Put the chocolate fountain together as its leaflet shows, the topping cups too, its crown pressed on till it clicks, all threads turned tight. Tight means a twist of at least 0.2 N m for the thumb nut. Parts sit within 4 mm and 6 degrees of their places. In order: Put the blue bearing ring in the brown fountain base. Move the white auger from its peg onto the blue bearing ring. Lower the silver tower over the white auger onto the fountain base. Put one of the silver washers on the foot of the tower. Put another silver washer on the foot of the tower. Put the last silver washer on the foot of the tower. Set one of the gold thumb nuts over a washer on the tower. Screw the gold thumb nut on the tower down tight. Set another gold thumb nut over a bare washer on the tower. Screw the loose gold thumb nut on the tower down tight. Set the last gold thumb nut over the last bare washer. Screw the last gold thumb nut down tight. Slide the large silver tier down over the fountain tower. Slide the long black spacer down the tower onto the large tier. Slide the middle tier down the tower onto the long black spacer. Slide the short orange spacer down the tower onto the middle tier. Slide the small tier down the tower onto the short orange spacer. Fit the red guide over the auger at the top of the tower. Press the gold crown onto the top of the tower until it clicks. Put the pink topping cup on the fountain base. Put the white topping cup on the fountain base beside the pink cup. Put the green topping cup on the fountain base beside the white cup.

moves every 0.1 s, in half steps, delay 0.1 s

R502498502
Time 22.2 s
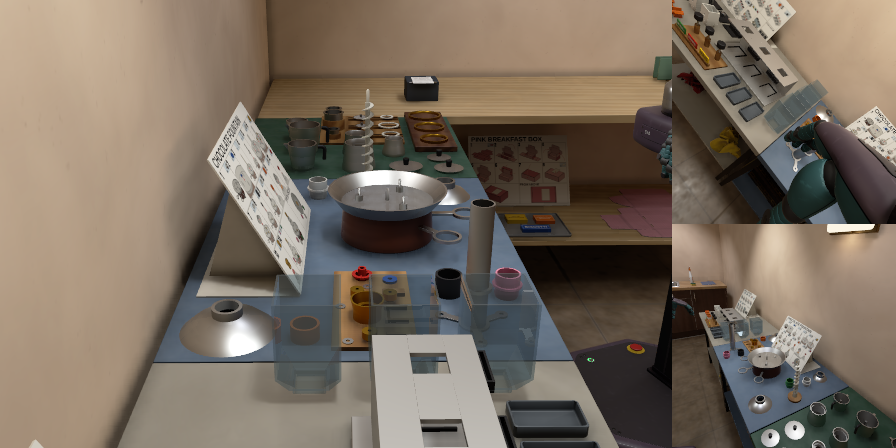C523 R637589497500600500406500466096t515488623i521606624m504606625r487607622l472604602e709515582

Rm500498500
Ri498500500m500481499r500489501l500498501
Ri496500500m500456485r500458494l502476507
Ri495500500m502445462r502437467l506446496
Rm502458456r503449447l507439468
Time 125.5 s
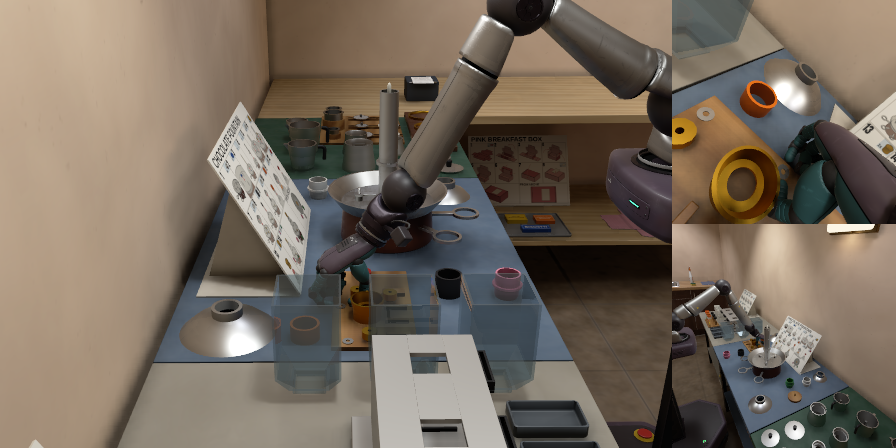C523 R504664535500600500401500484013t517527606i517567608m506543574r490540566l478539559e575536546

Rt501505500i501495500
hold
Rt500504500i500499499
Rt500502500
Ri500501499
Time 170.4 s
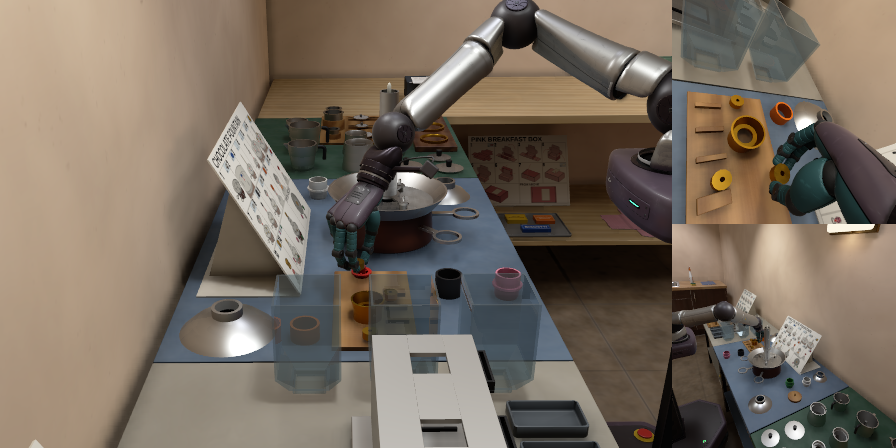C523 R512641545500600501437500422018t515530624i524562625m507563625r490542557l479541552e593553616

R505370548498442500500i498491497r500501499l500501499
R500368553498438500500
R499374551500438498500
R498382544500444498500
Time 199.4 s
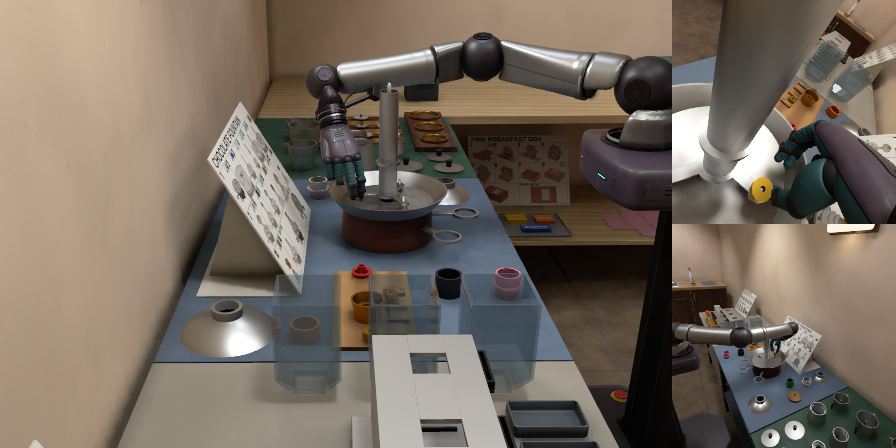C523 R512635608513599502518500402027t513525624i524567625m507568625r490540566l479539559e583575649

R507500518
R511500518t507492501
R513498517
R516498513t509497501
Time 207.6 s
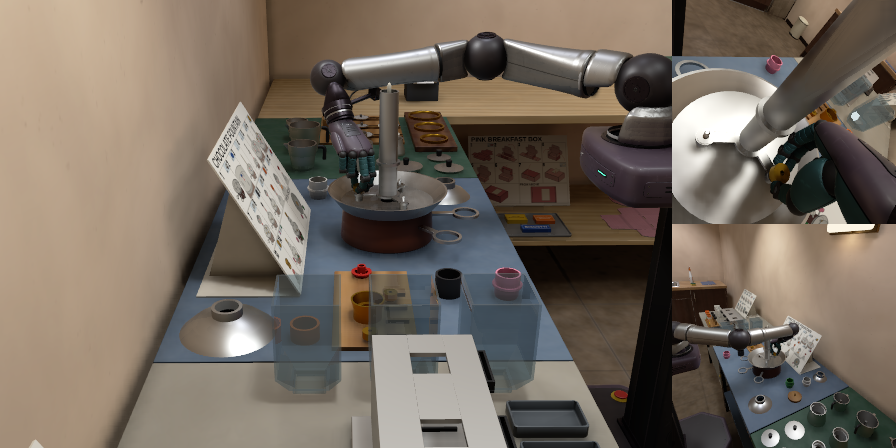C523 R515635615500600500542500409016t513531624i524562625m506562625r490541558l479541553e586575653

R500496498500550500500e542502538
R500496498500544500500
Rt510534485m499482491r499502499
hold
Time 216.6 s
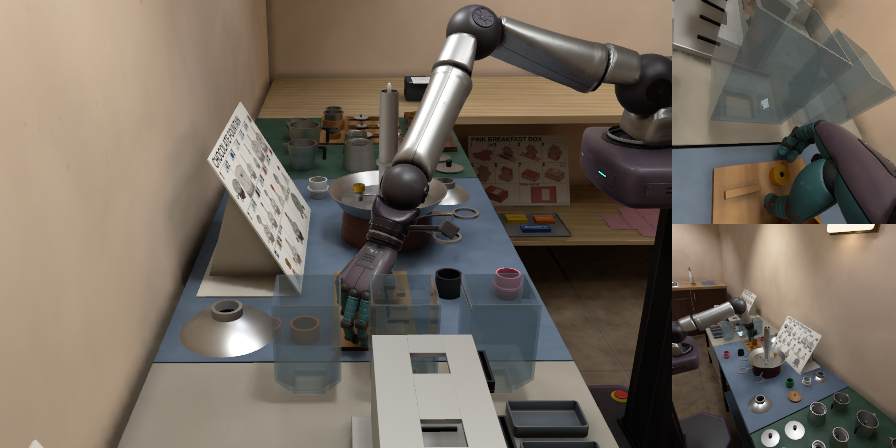C523 R516658507500600501440500420048t515515625i524578625m506578625r490541566l478539560e566554592

hold
R502498500t500507500i500495500m500495500
hold
Rt500507500i500495500m500495500
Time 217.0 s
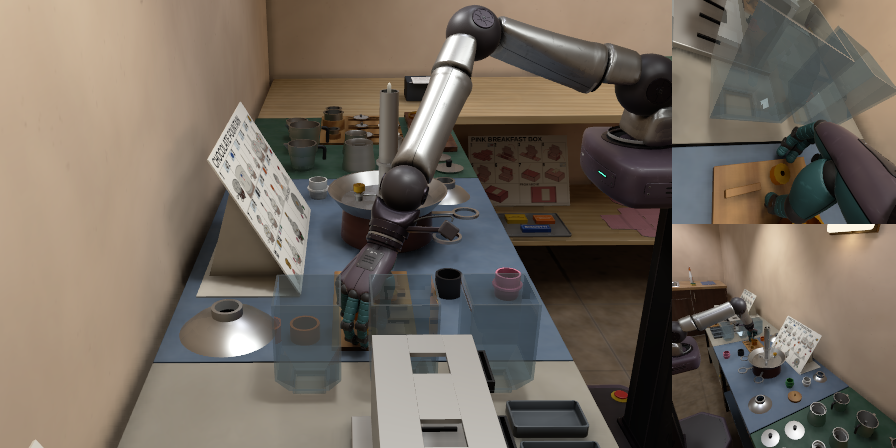C523 R516659507500600501439500420040t515520625i524575625m506574625r490541566l478539560e566554592

Rt500505500i500495500m500495500
Rt500504500i500495500m500495500
Rt500504500i500495500m500495500
Rt500505500i500495500m500495500
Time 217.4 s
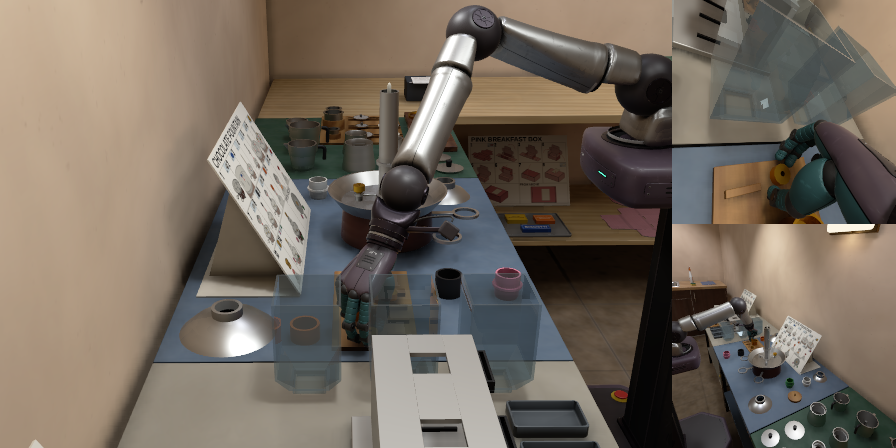C523 R516659507500600501439500420029t515525625i524569625m506568625r490541566l478539560e566554592

Rt500505500i500495500m500495500
Rt500505500i500495500m500495500
Rt500501500i500495500m500495500
Ri500495500m500501500
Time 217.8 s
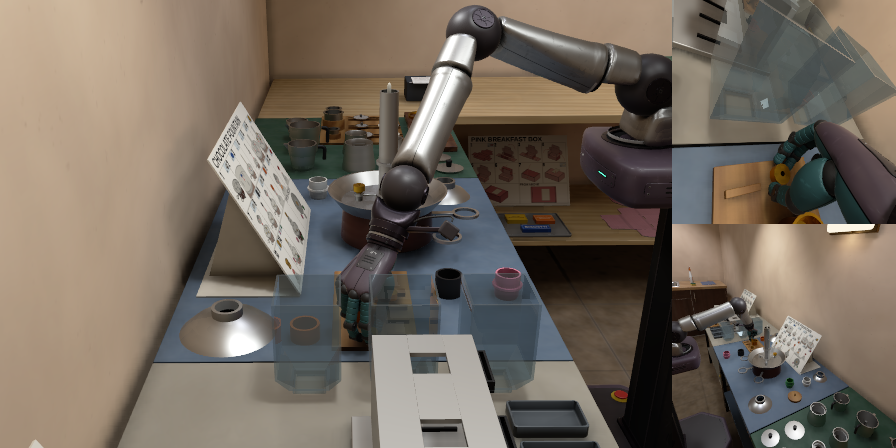C523 R516659507500600501439500420021t515529625i524564625m506565626r490541566l478539560e566554592

Rt500503499i500499500m500499499
Rt501511497i499498499m500496498r500500499l501500499
Rt502516496i499496498m500493498r500500497l501500497
Rt501513497m500494498
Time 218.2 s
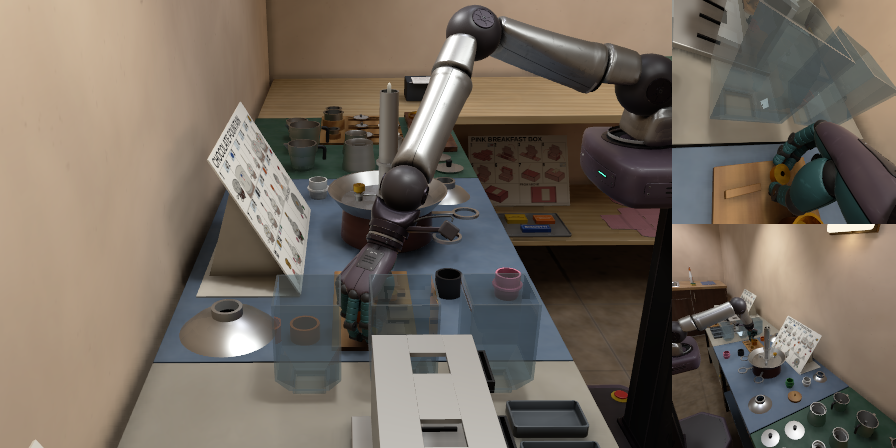C523 R516659507500600501439500420019t515530624i524563625m506564625r490541565l479539559e566554592

Rt501513497i499494498m500493498r500500497l501500497
Rr500500497l501501497
hold
Rr500500497l500500498
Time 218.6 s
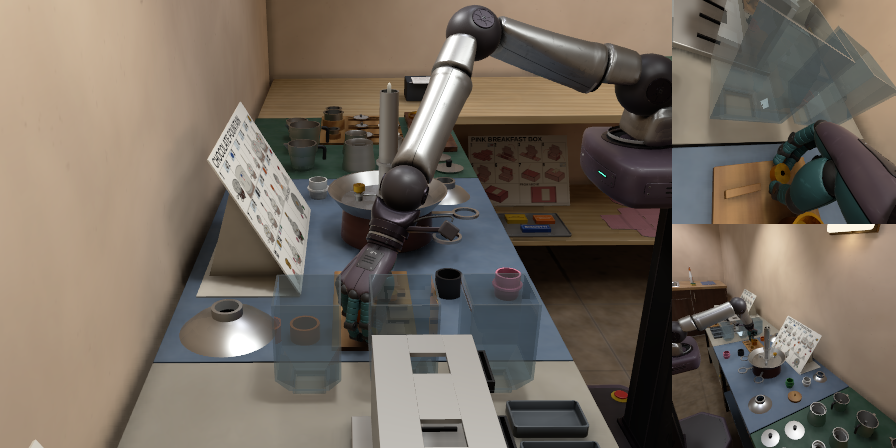C523 R516659507500600501439500420018t515530625i524563625m506564626r490540562l479540555e566554592

Rr500500497l500500498
hold
R502490502498500500500r500501497l500501498
R502474502
R503454505498502500500
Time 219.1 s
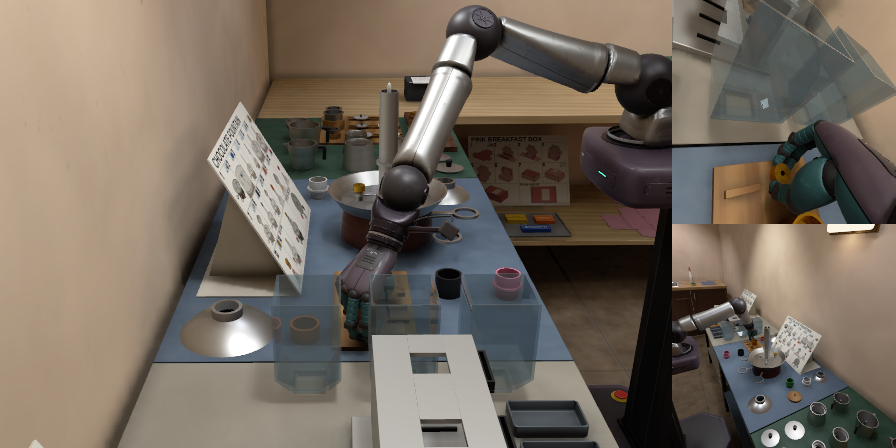C523 R516658507500600500439500420018t515530625i524563625m506564626r490541558l479540552e567554592

R506432509500504500500
R516416521500506500500m500493497r500501499l500501499
R534400535500512500500e540408528
R550394550500516500500e558384525
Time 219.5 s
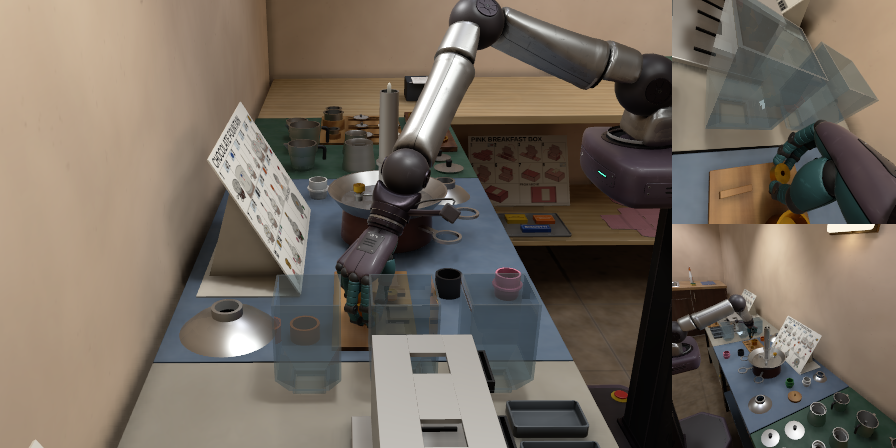C523 R517650508500600500438500421018t515530625i524563625m506564626r490541557l478541552e568548594

R567394557500520500500t501514496r499501499e576368516
R577402557500522500500t501515495i499493498m499492497e591366505
R581408556500524498500t502517495i499492498m499491497
R576422549500522498500t502518494m499491496
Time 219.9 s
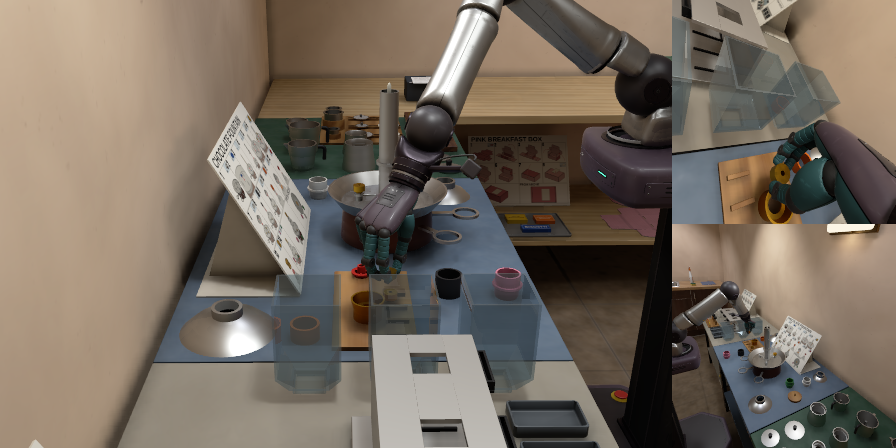C523 R525634516500600500431499428018t515530625i524562625m506564625r490542556l478542551e579528597

R561440542500518498500
R543460530i498492497
R525480519500506500500
R513490508t501512497i498494498m501493497
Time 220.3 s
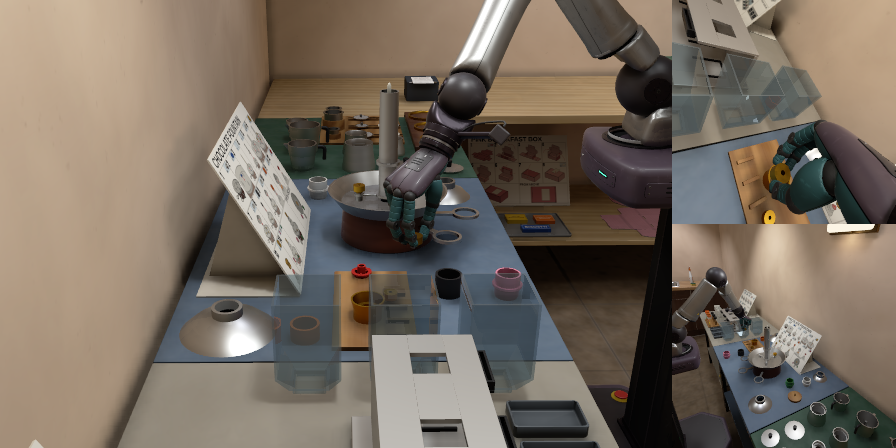C523 R536623522500600499424500435017t515531624i524562625m505564625r489543556l478542551e593513597

hold
hold
hold
hold
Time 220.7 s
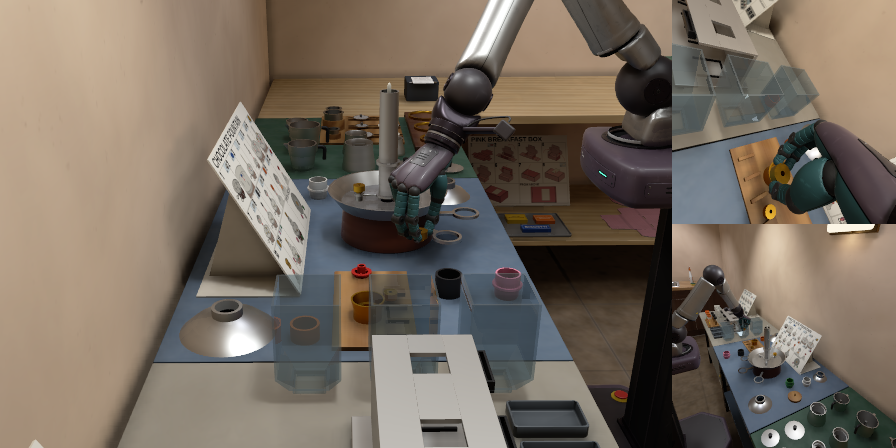C523 R537622523500600499423500436018t515530625i524562625m506564625r489543556l478542551e595511597

B500493500
B499481500
R501498506500500500500 B499466500
B499454499
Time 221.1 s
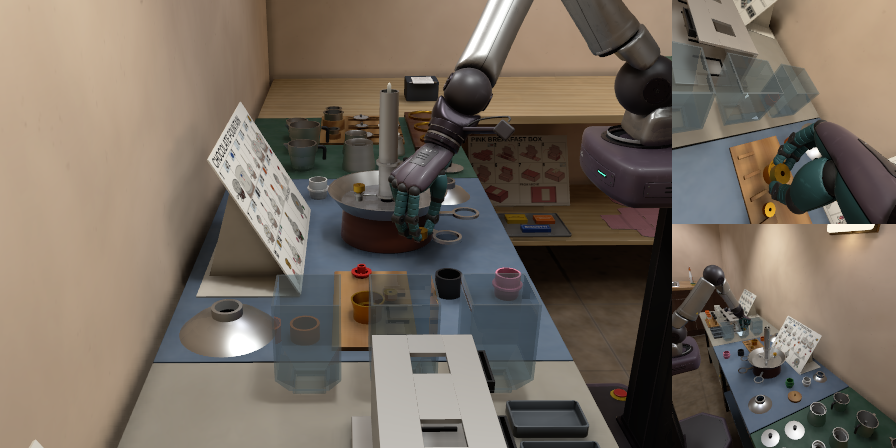C523 R537622525500600500423500436018t515530625i524562625m507564625r489543556l478542551e595511600

B499444499
B498438499
B498435500
B498436499
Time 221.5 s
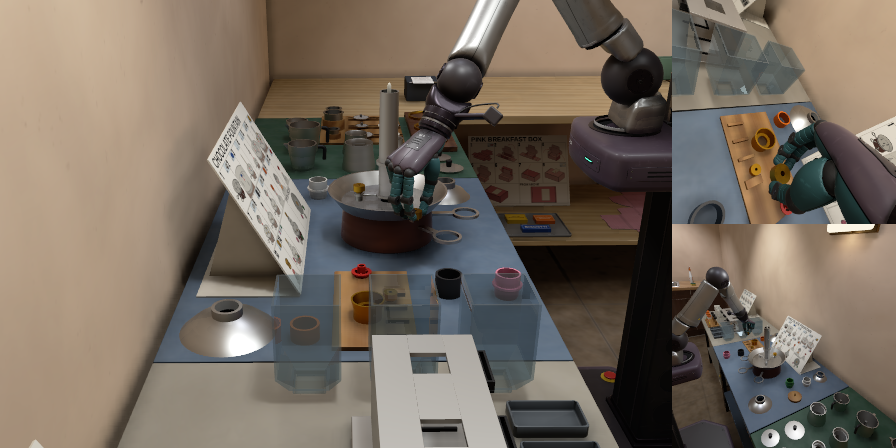C523 R537622549500600500423500436018t515530625i524562625m507564625r489543556l478542551e595511622

B499439499
B499446499
R502498498 B499457500
B499470500
